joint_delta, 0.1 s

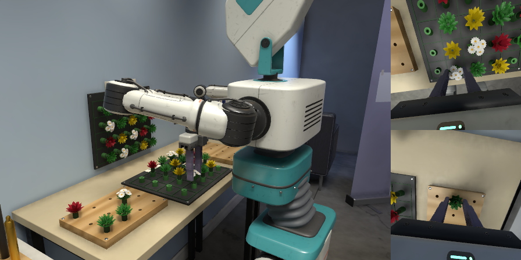R joints 83 43 -81 71 84 -93 22, 563 -317 56, 0 0 -100, 10 -99 0, 43. L joints 101 24 -102 123 94 -78 103, 316 56 59, 0 0 -100, 10 -100 0, 42. Torso joints 364. Base. Camera -281 837 489, 58 -77 -25, -80 -60 0

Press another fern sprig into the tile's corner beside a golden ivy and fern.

R498502500504499503501497 L501501503499505498498495
